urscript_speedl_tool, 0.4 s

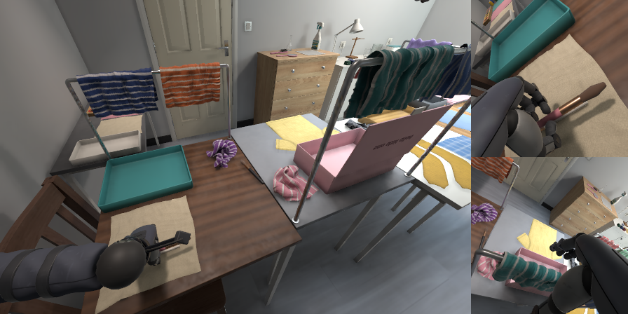R 325 -19 354, 0 100 0, -16 0 99, 96, tips 15 -12 123, 21 106 124, 4 106 125, -13 107 122, -28 104 102. L -220 533 228, 0 100 0, 40 0 -92, 4, tips 18 -33 106, 18 -60 107, 7 -45 64, -10 -43 57, -21 -41 53. Base. Head -9 40. Camera 1359, 0 64 77, 100 0 0

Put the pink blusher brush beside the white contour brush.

speedl(in_tool([0.000, 0.000, 0.000, 0.00, 0.00, 0.00]), a=5) # right
rq_move(0) # right
set_thumb([0.000, 0.000, 0.000]) # right
set_index([0.000, 0.000, 0.000]) # right
set_middle([0.000, 0.000, 0.000]) # right
set_ring([0.000, 0.000, 0.000]) # right
set_little([0.000, 0.000, 0.000]) # right
speedl(in_tool([-0.068, 0.024, 0.052, 0.01, 0.01, 0.07]), a=5) # left
rq_move(255) # left
set_thumb([0.000, 0.000, 0.000]) # left
set_index([0.000, 0.000, 0.000]) # left
set_middle([0.000, 0.000, 0.000]) # left
set_ring([0.000, 0.000, 0.000]) # left
set_little([0.000, 0.000, 0.000]) # left
set_base([0.000, 0.000, 0.000])
set_head([0.00, 0.00])
